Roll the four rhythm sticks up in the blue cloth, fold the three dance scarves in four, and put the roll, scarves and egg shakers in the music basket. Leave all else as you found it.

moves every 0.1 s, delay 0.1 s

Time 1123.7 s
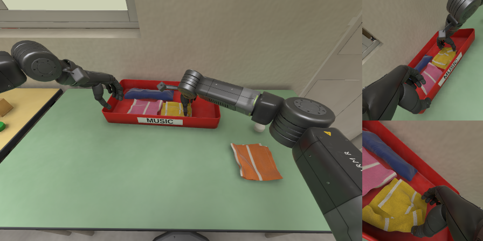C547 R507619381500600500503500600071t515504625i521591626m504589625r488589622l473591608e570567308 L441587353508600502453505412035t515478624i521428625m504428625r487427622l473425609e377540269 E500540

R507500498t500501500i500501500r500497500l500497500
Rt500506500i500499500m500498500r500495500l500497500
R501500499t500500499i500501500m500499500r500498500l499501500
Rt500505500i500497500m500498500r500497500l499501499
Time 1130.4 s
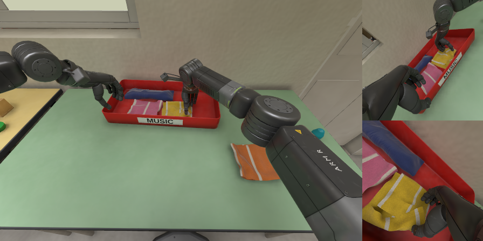C547 R507624384499596471503529596065t515506624i521587626m504587625r487588622l473589609e552566309 L441588353508600502453505412035t515478624i521428625m504428625r487427622l473425609e377540269 E500540

R502502503m500505501
R502502504
R502502504
R502502503m500506501
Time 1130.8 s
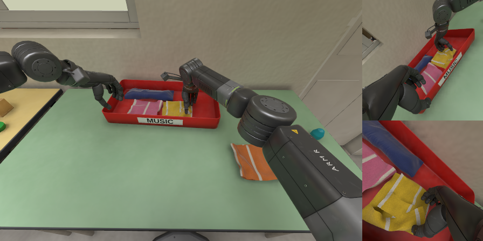C547 R507624385499596471503529596066t515506624i521588625m504586625r487588622l473589609e550566309 L441588353508600502453505412035t515478624i521428625m504428625r487427622l473425609e377540269 E500540

R502502503
R502502504m500507500
R502503504
R502503503m500508500
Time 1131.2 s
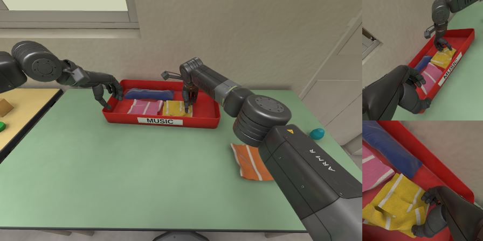C547 R507624387499596471503529596066t515506624i521588625m504587625r487588622l473589609e545565309 L441588353508600502453505412035t515478624i521428625m504428625r487427622l473425609e377540269 E500540

R502503502
Ri500502501
Ri500501501
hold
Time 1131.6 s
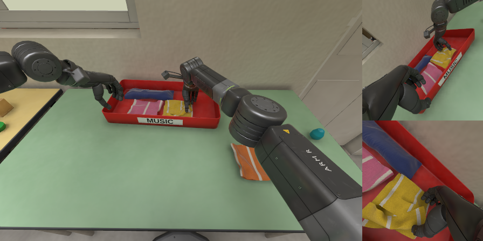C547 R508624388499596471503529596067t515506624i521589626m504588625r487588622l473589609e544565308 L441588353508600502453505412035t515478624i521428625m504428625r487427622l473425609e377540269 E500540

Ri500501500
R501500499
Ri500501500
R501499499i500500499
R501497499i500499500
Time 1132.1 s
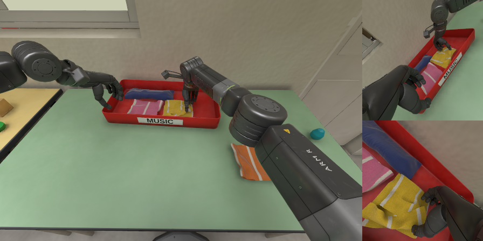C547 R508624388499596471503529596069t515506624i521589626m504590625r487588622l473589609e544565308 L441588353508600502453505412035t515478624i521428625m504428625r487427622l473425609e377540269 E500540

R501494499500500501500t500501500i500502500m500501500r500499500l500499500
R501492499t500506500i500499500m500497500r500497500l500498500
R501491500502500500500t500503500i500498500m500498500r500498500l500499500
R500490500506500500500t500503500i500496500m500495500r500497500l499500499
